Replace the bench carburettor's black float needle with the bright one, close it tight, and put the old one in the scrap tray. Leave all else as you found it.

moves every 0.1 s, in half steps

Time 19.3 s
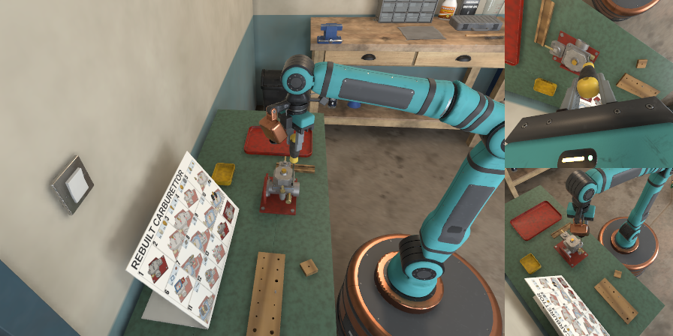C542 R528654444500600500562500422031

R504498500500364500500
R502498500500364500500
R502498500500366500500
R502498500500366500500
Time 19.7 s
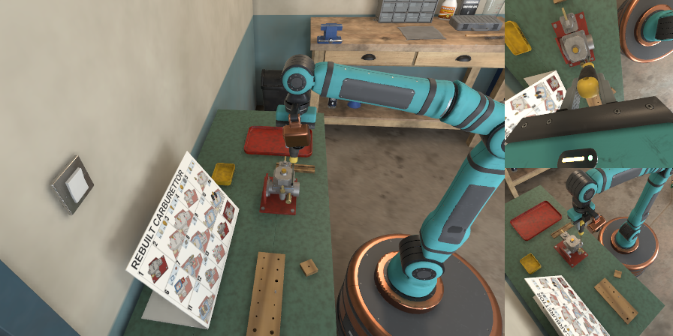C542 R529654443500600500600500492031

R504498500500366500500
R504498500500364500500
R504498500500368500500
R502494500500402500500
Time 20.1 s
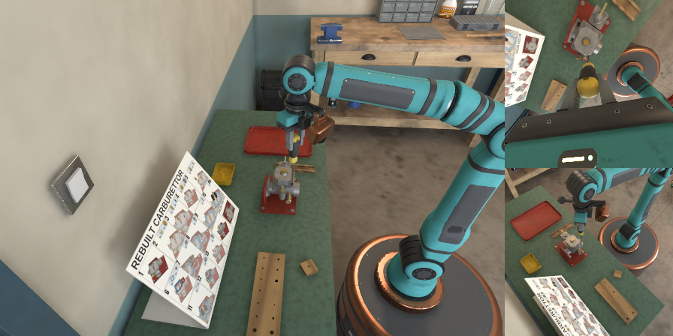C542 R529654444500600500574500567031

R502490500
R502488500500514500500
R502490498500566500500
R502494498500604500500
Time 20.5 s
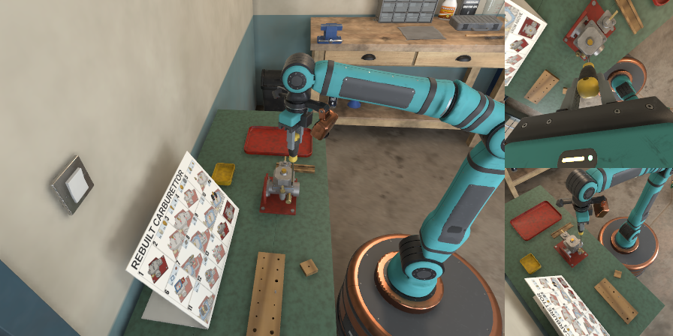C542 R529652444500600500569500572031

R502498498500622500500
R502498500500630500500
R502498500500632500500
R500496500500634500500
